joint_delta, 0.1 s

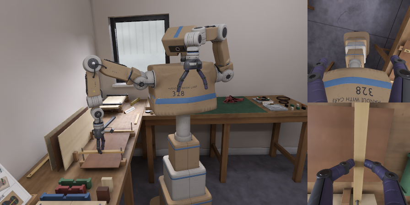R joints -17 121 -61 123 -7 -4 119, 115 -553 96, 3 -1 -100, 97 -25 3, 15, tips 0 -15 145, 0 16 146. L joints 164 -19 -128 78 -9 77 -44, 279 -52 465, 0 0 -100, 0 -100 0, 126, tips 0 75 146, 0 -74 147. Torso joints 617. Base. Camera 1186 -429 688, -94 18 -29, 20 98 -5

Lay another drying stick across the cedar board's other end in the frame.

R478432531461478472487485t500526486i500462477 B500500500
